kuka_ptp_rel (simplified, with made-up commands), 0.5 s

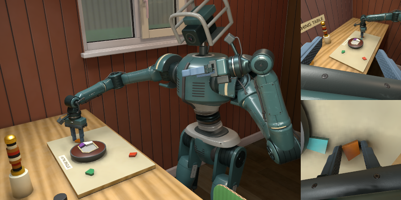R joints 68 57 -76 72 -100 82 -13, 515 -431 38, 0 0 -100, 45 -89 0, 40. L joints 38 51 24 124 -63 86 -21, 345 243 454, 41 -89 -22, -90 -36 -24, 110. Torso joints 489. Base. Camera 962 839 649, -56 -77 -31, -79 61 -6

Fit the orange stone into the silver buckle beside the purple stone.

R: GRIP(28.3)
